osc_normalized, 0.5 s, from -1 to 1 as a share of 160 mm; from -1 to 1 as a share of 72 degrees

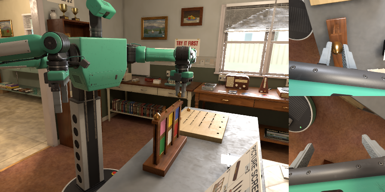R 436 -411 320, 0 0 -100, 82 -58 0, 110. L 554 163 276, 0 0 -100, 100 -2 0, 24. Base. Camera 1106 -704 527, -66 71 -25, 73 68 1

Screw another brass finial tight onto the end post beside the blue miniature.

[-0.001, -0.001, 0.000, 0.000, 0.000, 0.000, -1.00, 0.004, -0.027, -0.121, -0.002, -0.001, -0.045, 1.00, 0.000, 0.000, 0.000]
